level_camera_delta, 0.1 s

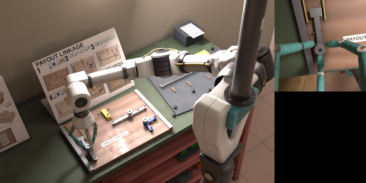R -259 1336 1064, 0 100 0, 100 1 -10, 29, tips 0 -21 199, 18 11 199, -18 11 199. Base. Camera 1395, -3 70 72, 100 4 0

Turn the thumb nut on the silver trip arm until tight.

R500500500500422500499t500501500i500500500m500500500
